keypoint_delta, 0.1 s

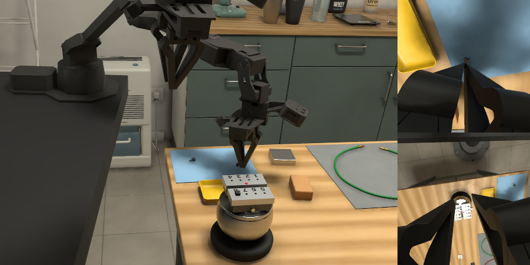R -24 193 553, -5 100 5, -27 -7 96, 24. L 117 443 765, 2 100 -9, 36 8 93, 2. Camera 473, 2 44 90, 100 -5 0

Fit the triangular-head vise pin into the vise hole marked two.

R503514503508500529493495512 L503471511485498471498494478
